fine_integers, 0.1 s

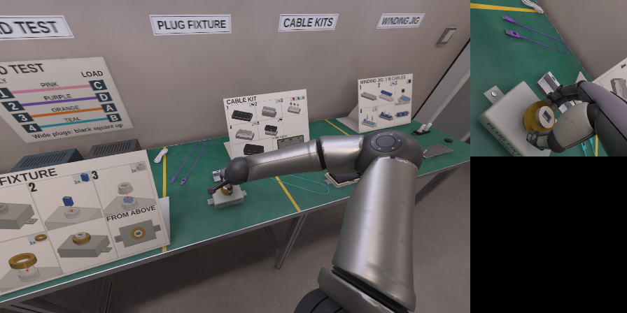R 505 -215 858, -1 0 -100, 99 -16 -1, 39, tips 12 14 104, 20 66 105, 6 65 105, -8 34 50. Base. Camera 125 -43 1357, 67 -37 -64, -48 -88 0
50500,-21505,85833,-23881,-20337,53,3914,1215,1394,10427,1968,6588,10515,562,6546,10501,-799,3393,4977,0,0,0

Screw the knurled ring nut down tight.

50629,-21515,85838,-28834,-12518,-22,2448,1444,3250,10040,1862,5619,10395,539,5565,10284,-800,3392,4865,18,-1,-2
